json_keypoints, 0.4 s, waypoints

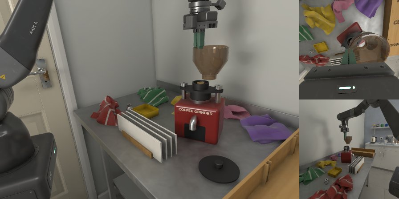R 696 -7 316, 0 0 -100, 15 -99 0, 1. Base. Camera 306 -564 396, 31 88 -35, 93 -36 -7
{"arm": {"points": [695.7, -7.1, 435.8, 694.4, 3.6, 315.8, 697.5, -17.3, 315.7]}, "base": [0.0, 0.0, 0.000]}

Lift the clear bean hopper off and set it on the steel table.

{"arm": {"points": [696.6, -121.0, 399.2, 690.5, -111.2, 279.2, 703.0, -129.9, 279.2]}, "base": [0.1, 0.0, 0.000]}
